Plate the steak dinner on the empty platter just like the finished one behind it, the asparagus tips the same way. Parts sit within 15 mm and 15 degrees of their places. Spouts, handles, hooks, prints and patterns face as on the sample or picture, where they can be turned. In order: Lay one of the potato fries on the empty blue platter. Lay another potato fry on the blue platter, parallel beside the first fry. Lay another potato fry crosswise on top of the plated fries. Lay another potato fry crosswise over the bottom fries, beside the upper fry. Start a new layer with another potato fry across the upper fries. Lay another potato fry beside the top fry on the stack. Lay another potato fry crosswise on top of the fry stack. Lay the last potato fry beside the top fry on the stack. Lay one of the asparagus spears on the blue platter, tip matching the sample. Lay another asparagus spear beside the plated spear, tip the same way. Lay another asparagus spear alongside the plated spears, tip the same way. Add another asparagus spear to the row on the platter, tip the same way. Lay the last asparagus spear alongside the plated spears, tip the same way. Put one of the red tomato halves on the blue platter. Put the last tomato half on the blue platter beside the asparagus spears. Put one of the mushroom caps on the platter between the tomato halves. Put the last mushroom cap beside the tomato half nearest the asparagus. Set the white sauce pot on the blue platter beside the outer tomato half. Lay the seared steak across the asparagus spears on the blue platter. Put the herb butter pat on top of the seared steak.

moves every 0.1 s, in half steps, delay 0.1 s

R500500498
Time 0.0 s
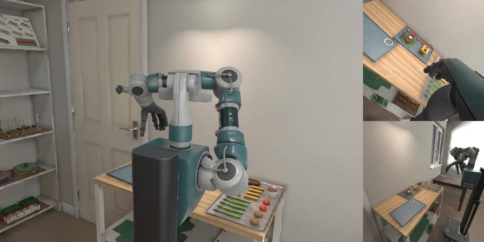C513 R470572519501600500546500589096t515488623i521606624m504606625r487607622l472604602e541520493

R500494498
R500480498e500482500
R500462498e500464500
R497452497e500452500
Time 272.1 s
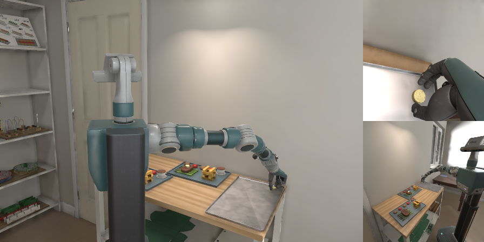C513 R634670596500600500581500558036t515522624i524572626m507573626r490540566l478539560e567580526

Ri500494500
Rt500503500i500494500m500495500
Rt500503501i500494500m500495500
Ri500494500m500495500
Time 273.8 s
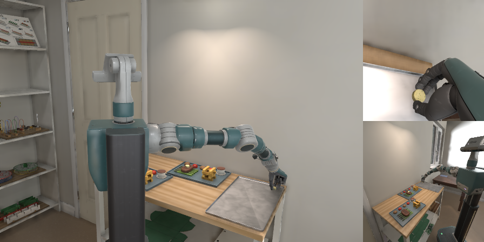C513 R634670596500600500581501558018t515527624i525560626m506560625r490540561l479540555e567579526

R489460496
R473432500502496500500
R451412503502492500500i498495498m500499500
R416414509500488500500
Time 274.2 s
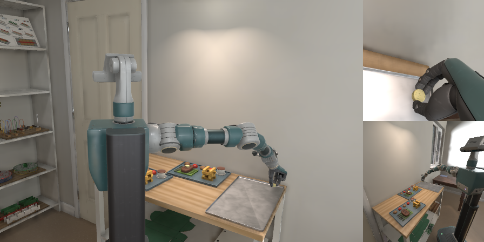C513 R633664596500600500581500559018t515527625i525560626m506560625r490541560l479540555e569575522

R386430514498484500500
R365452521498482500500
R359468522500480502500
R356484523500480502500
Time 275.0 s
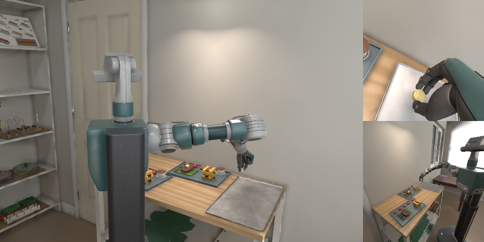C513 R589647604501600500566500575018t515527625i523560626m506560625r490541560l479540555e571564508

R357500523500474500500
R357500523500474500500
R359498522500474500500
R359500522500472500500
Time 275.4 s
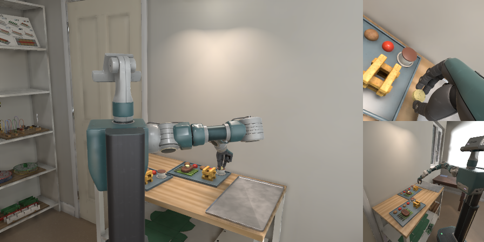C513 R557647610501600500551500586018t515527625i523560626m506560625r490541560l479540555e570567514

R359500522500472500500
R359500522500472500500
R357498523500472502500
R357498523500472502500
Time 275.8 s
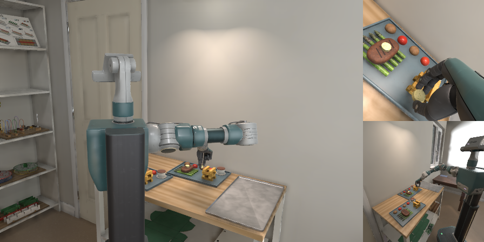C513 R529647615501600500534500594018t515527625i523560626m506560625r490541560l479540555e568575525

R359498522500474500500
R360498524500474500500e453544583
R360498524500474500500
R360498524500474500500
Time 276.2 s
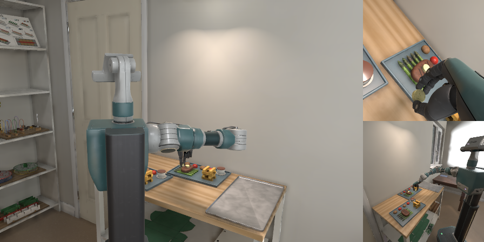C513 R501647620500600500516500599018t515527625i523560626m506560625r490541560l479540555e560585541

R361500522500476500500t500506499
R361498522502476500500
R359498522502478500500e415528575
R359498522500478500500
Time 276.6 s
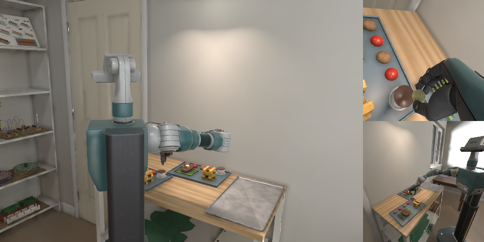C513 R473647625500600500499500600018t515527625i523560626m506560625r490541560l479540555e546594558

R359498522500480500500
R361502522500480500500
R361504522502482501500e391516552
R373520521502486501500e398516540
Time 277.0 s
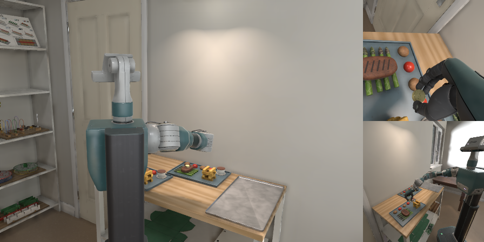C513 R445648630501600499484501599018t515527625i523560626m506560625r490541560l479540555e526598571

R389534517502488501500e404516530
R427546511500492500500e433524513
R462546505500494500500e464522502
R490534500
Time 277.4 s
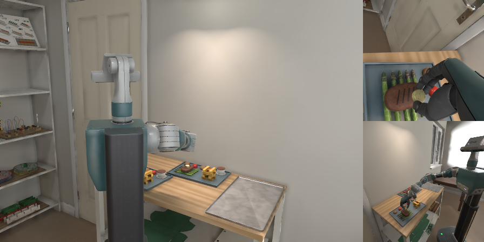C513 R423653634500600500475500597018t515527625i523560626m506560625r490541560l479540555e507601578

hold
R500500498
hold
hold
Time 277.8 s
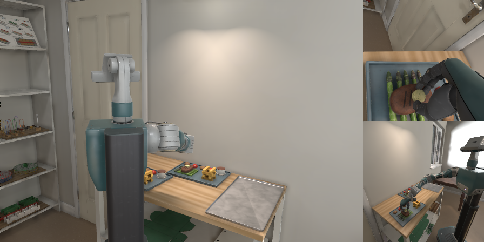C513 R422658634500600499474501597018t515527625i523560626m506560625r490541560l479540555e506603577

hold
hold
R503500497
hold
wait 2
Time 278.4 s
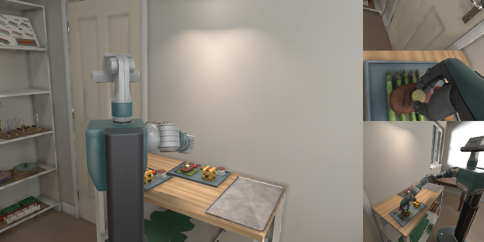C513 R423658634500600500474501597018t515527625i523560626m506560625r490541560l479540555e506604577

hold
R500502498
R498506500
R498510500
R498510500
R500510500
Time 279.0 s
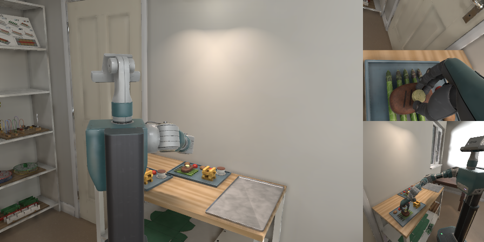C513 R422660635500600499474501597018t515527625i523560626m506560625r490541560l479540555e506604577

R502510500
R500510500t502506499
R500508498
R499498496
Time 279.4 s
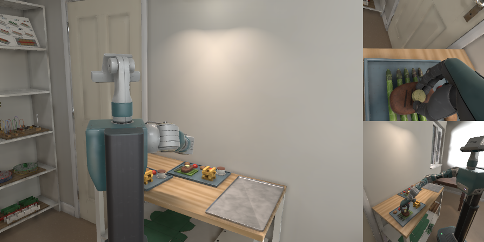C513 R423661635500600500474500597018t515527625i523560626m506560625r490541560l479540555e506605577

R499498496
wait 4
R500498498t501505499i500497499
R500496498t500502500i500499500
R500492498t500499500i500501500m500501500
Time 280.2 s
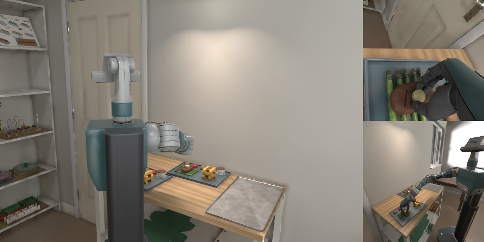C513 R423661635500600499474501597018t515527625i524560626m506560625r490541560l479540555e506605577

R498488499t500498500m500502500
R498480499t500498500i500502500m500503500
R497472497t500498500i500503500m500503500
R499452494t500495500i500507500m500507500r500500501l500500501
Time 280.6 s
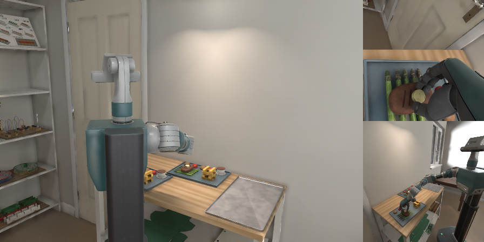C513 R423659635500600499474501597022t515525625i524562626m506562625r490541560l479540555e506604577

R496436491t500491500i500512500m500512500r500500502l500500502
R488416476t500487500i500516500m500516500r500500503
R478410458t500484500i500518500m500518500l500500502e497462513
R466418434t500483500i500518500m500518500r500500502
